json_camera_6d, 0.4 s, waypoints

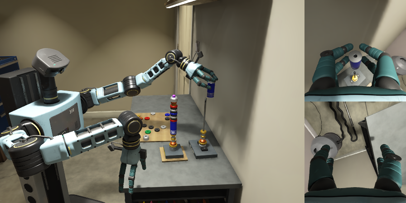R -69 276 813, 2 93 36, 31 -35 88, 112, tips 19 -66 131, 19 66 131, -19 66 131, -19 -66 131. L 271 -86 1002, 75 58 -30, -55 32 -77, 12, tips 19 16 129, 19 -12 128, -19 -22 131, -19 22 131. Base. Camera 658, -2 -93 -36
{"right": {"position": [-0.069, 0.276, 0.813], "rotation": [-0.951, -0.097, 0.295, 0.310, -0.351, 0.884], "gripper": 0.112, "thumb": [0.019, -0.066, 0.131], "index": [0.019, 0.066, 0.131], "middle": [-0.019, 0.066, 0.131], "ring": [-0.019, -0.066, 0.131]}, "left": {"position": [0.271, -0.086, 1.002], "rotation": [0.355, -0.745, -0.564, -0.552, 0.320, -0.770], "gripper": 0.012, "thumb": [0.019, 0.016, 0.129], "index": [0.019, -0.012, 0.128], "middle": [-0.019, -0.022, 0.131], "ring": [-0.019, 0.022, 0.131]}, "base": [0.000, 0.000, 0.000]}

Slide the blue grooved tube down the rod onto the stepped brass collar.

{"right": {"position": [-0.069, 0.276, 0.813], "rotation": [-0.951, -0.097, 0.295, 0.310, -0.351, 0.883], "gripper": 0.112, "thumb": [0.019, -0.066, 0.131], "index": [0.019, 0.066, 0.131], "middle": [-0.019, 0.066, 0.131], "ring": [-0.019, -0.066, 0.131]}, "left": {"position": [0.256, -0.086, 1.015], "rotation": [0.355, -0.745, -0.565, -0.552, 0.321, -0.770], "gripper": 0.012, "thumb": [0.019, 0.017, 0.129], "index": [0.019, -0.012, 0.128], "middle": [-0.019, -0.013, 0.128], "ring": [-0.019, 0.013, 0.128]}, "base": [0.000, 0.000, 0.000]}
